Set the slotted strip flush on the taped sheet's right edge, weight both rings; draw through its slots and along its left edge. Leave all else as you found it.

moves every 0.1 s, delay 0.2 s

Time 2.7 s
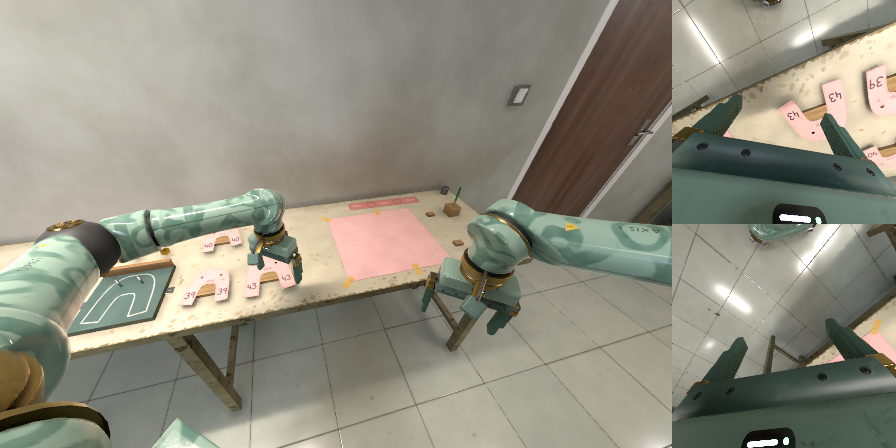C538 R556608309500600499408500539110e606533259 L462625353501600500408501540110e400564313 E523538

hold
B501499501
B502497504
B503495508
B505492511
B508490515
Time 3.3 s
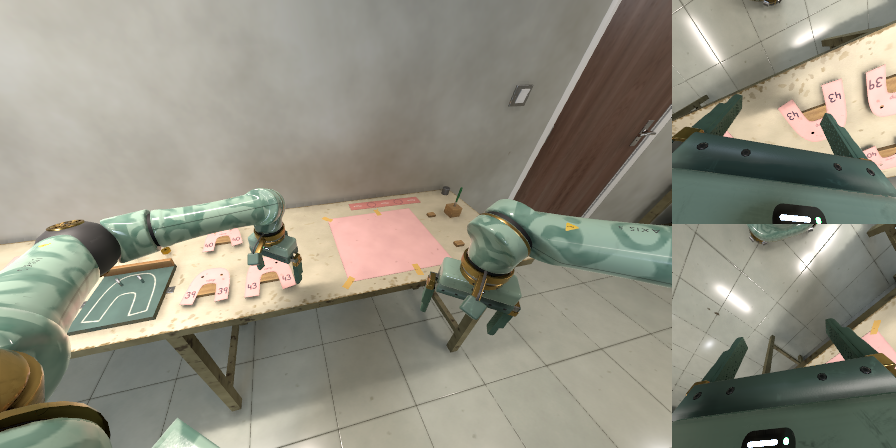C538 R557608309500600499408500539110e606533259 L462625353501600500408501540110e400564313 E523538

R501500500 B510487519
B511484523
B513482526
B515480529
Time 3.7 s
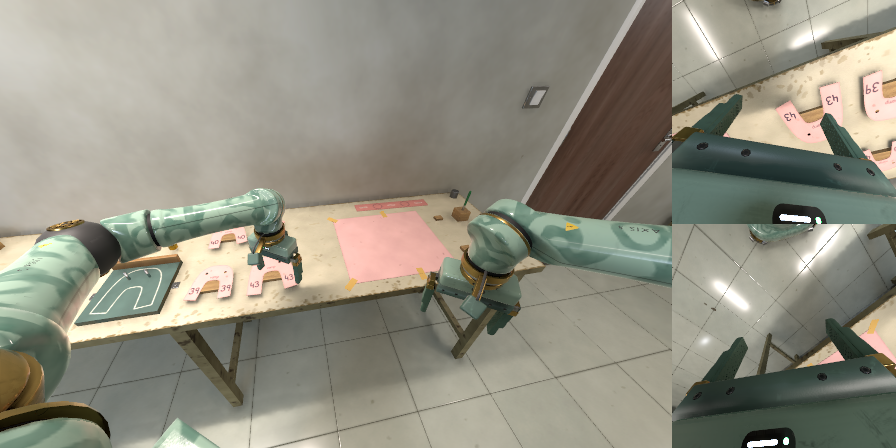C538 R557608309500600499408500539110e605533258 L462625353501600500408501540110e400564314 E523538

L500499499 B517478533
R500500500 B518477536
B519475539
B521472542
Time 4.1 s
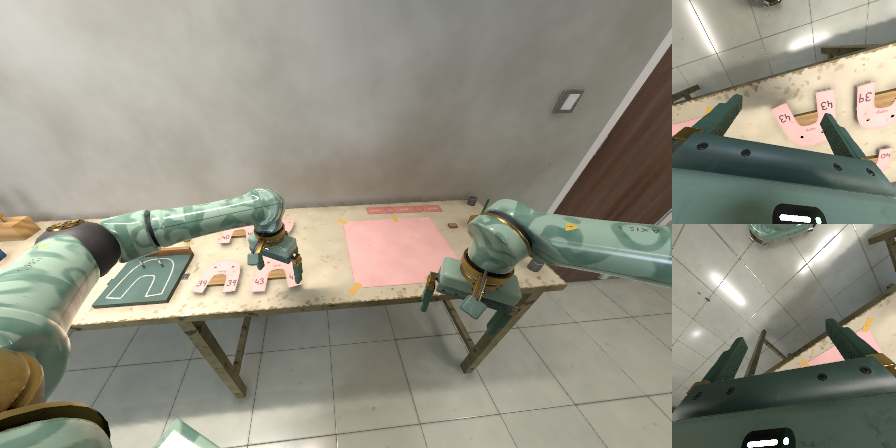C538 R557608309500600499408500539110e605533257 L462625352501600500408501540110e400564314 E523538

B523470544
B524468546
B525468548
B526467550
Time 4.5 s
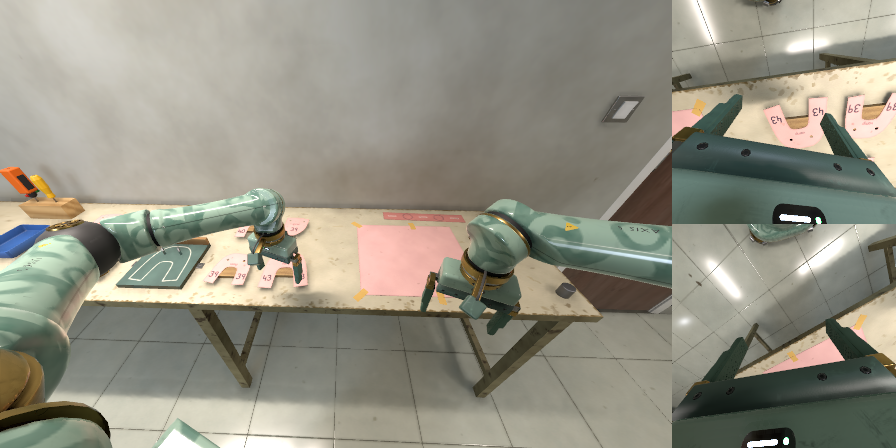C538 R557608309500600499408500539110e606533260 L462625353501600500408501540110e400564313 E523538

B527465552
B527464554
B528464555
B529463556
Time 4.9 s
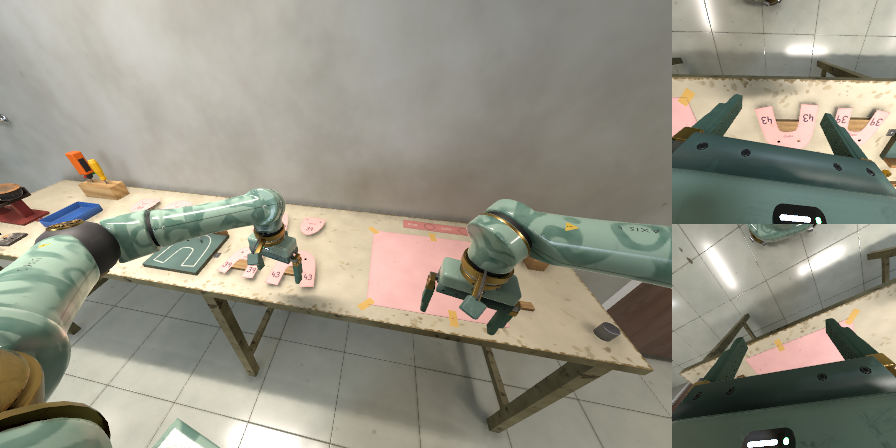C538 R557608309500600499408500539110e604533256 L462625352501600500408501540110e400564315 E523538

B529463556
B530462557
B530463556
B529463556
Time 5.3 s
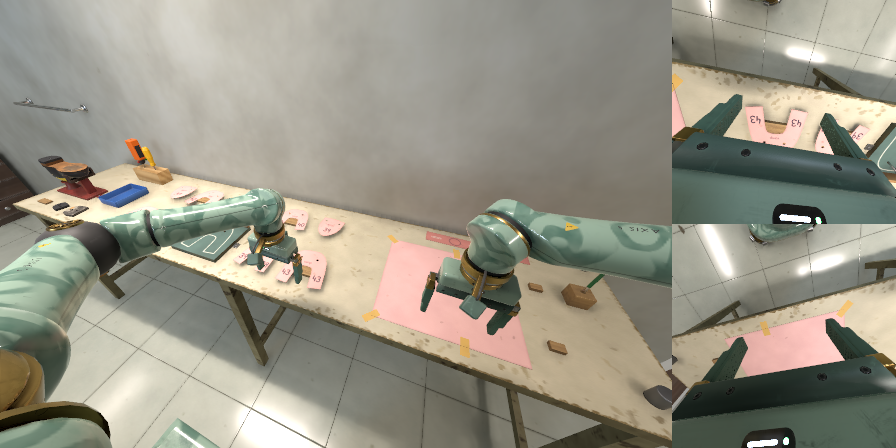C538 R557608309500600499408500539110e604533256 L462625352501600500408501540110e400564315 E523538

B529463556
B529463556
B528463555
B528464554
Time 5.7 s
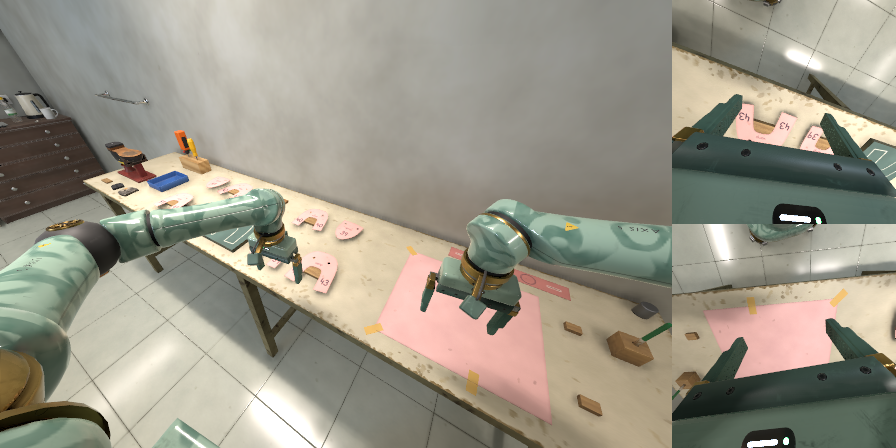C538 R557608309500600499408500539110e604533256 L462625352501600500408501540110e400564315 E523538

B528465553
B527466552
B525467550
B524468548
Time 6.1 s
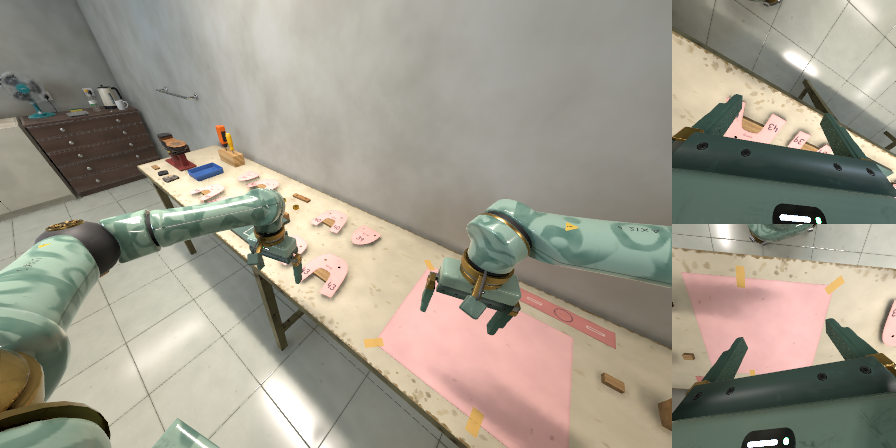C538 R556608309500600499408500539110e604533257 L462625352501600500408501540110e400564315 E523538

B523470544
B522472542
B521473541
B519475538
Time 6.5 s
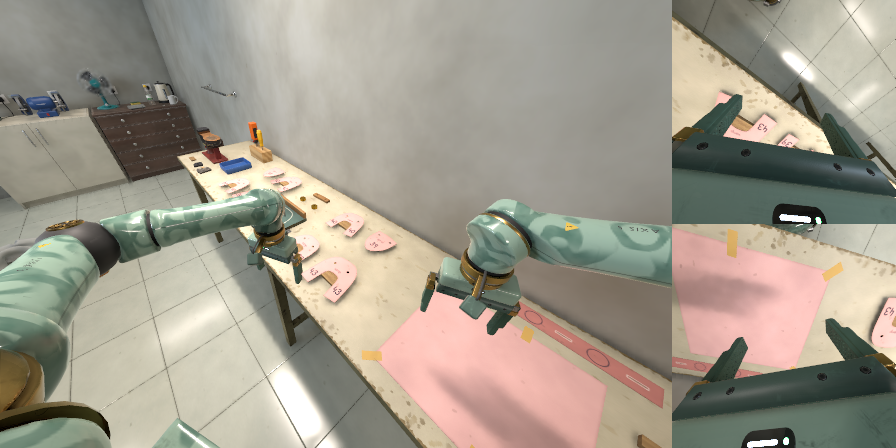C538 R556608309500600499408500539110e604533257 L462625353501600500408501540110e400564314 E523538

B517477534
B515479531
B514481527
B512484523
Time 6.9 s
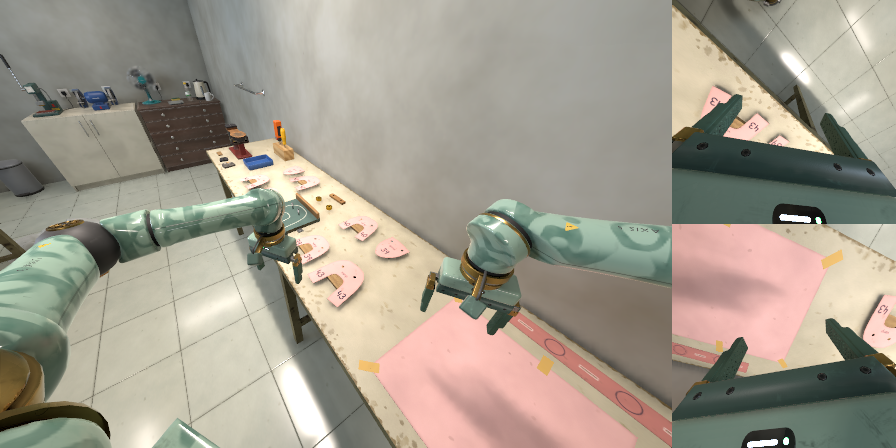C538 R556608309500600499408500539110e605533258 L462625352501600500408501540110e400564314 E523538

B510486520
B508488518
B506491514
B505494510
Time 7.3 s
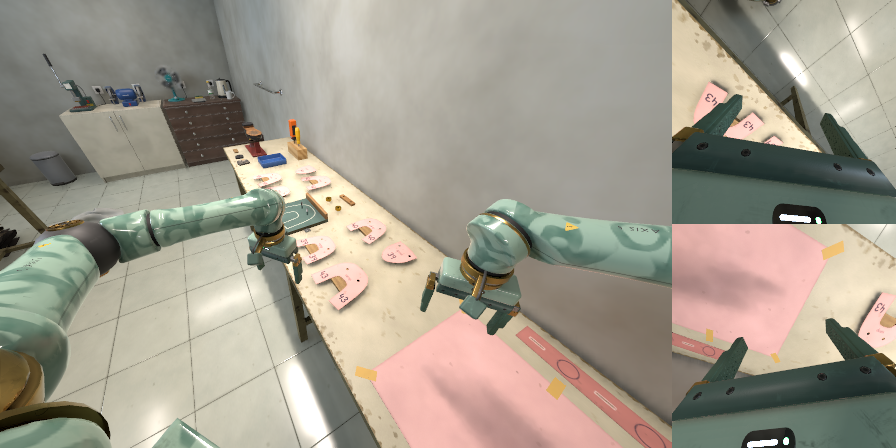C538 R556608309500600499408500539110e605533258 L462625352501600500408501540110e400564313 E523538

B503496505
hold
hold
hold
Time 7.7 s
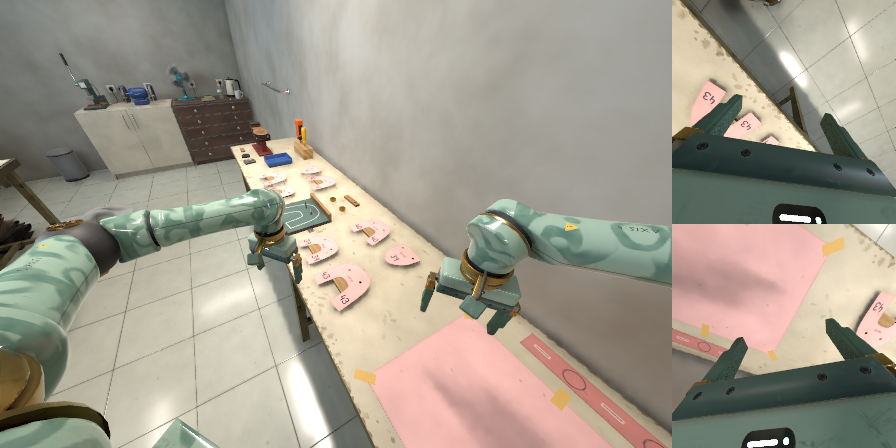C538 R556608309500600499408500539110e606533259 L462625352501600500408501540110e400564313 E523538

hold
hold
hold
hold
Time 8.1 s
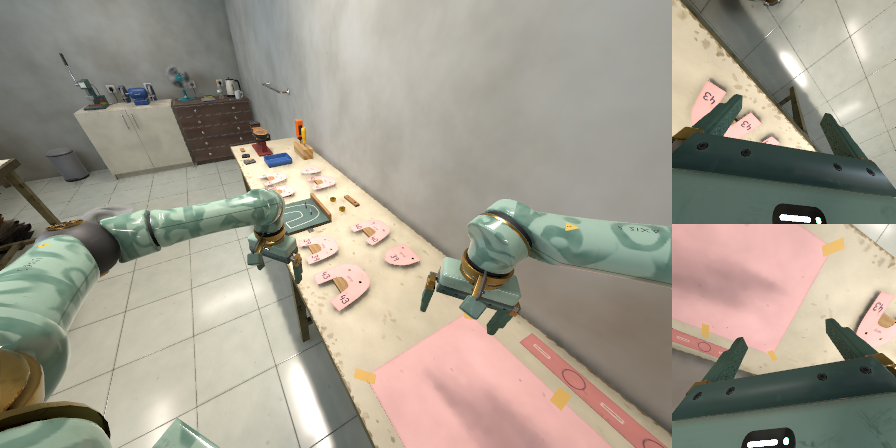C538 R557608309500600499408500539110e606533259 L462625352501600500408501540110e400564313 E523538

E497501
E481506
E452514
E418524
E388533
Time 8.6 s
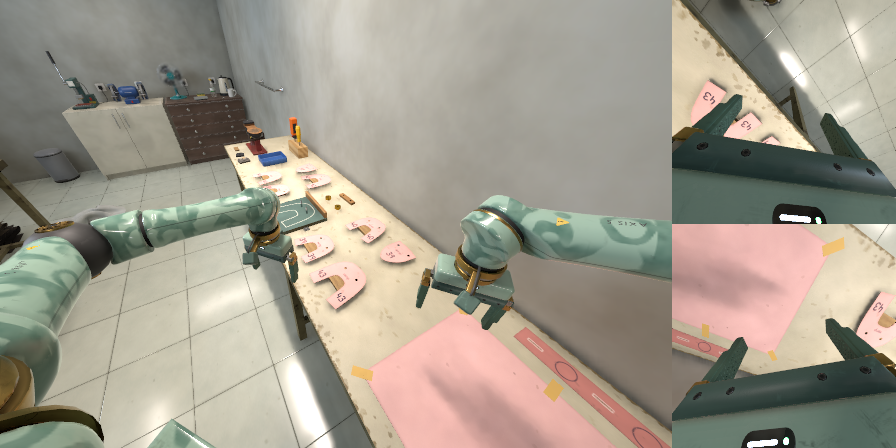C539 R555608310500600499407500537110e605533262 L459625352501600500408501538110e398563311 E522538

E369539
E363541
E374538
E398531
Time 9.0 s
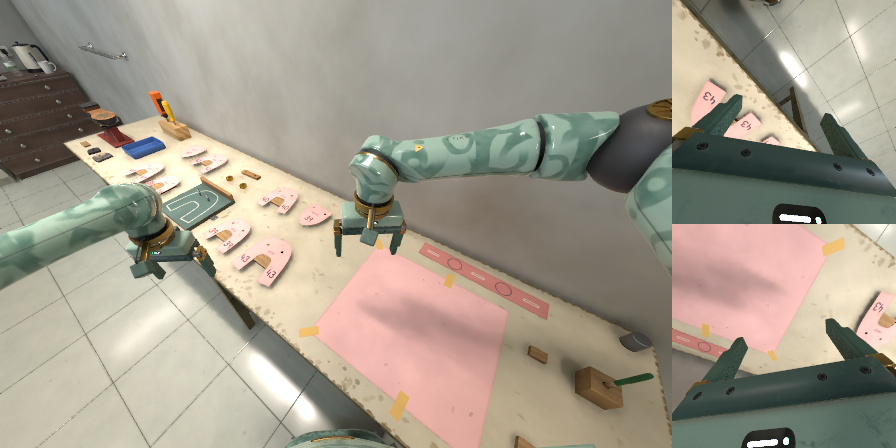C547 R507605329500600499401500488110e575530311 L403621319501600500401501489110e370560254 E493547

E432520
hold
hold
hold
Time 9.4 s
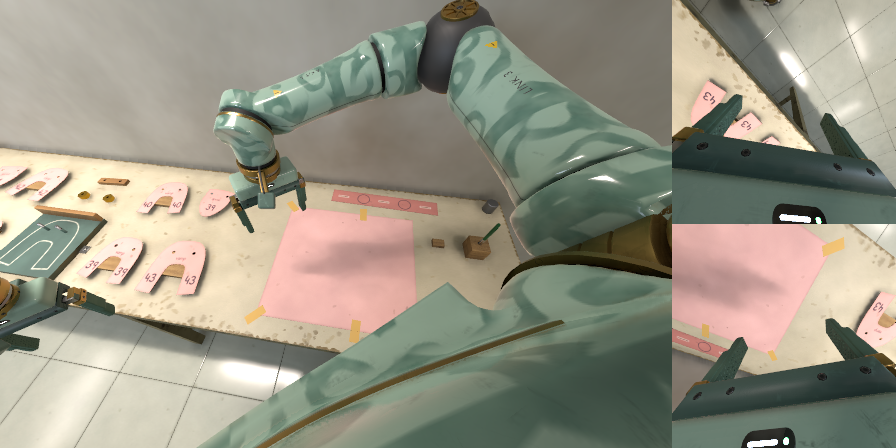C555 R464602325501600499415500448110e533527337 L374618273501600501414501449110e371557200 E468554

hold
hold
hold
R502501501500502500475
R512506509500511500500
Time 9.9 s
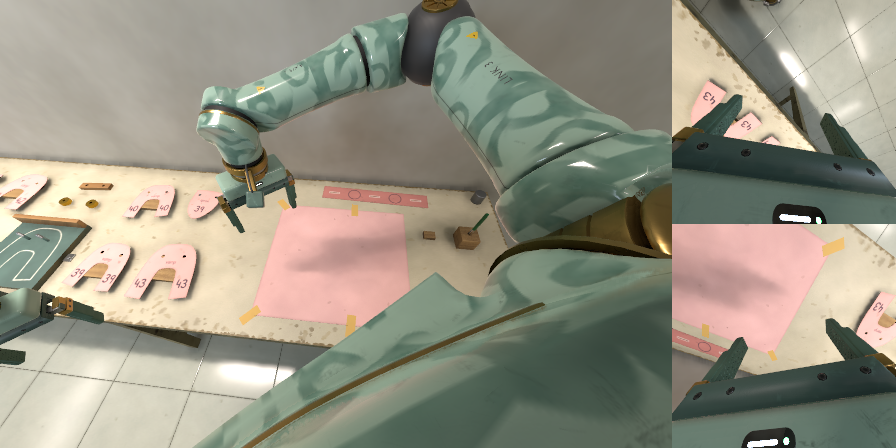C555 R461602324501600499416500445110e530527338 L373618269501600501416501446110e371557196 E467554

R523511518500521500500
R530515524500527500500
R533517526500530500500
R533517525500531500500
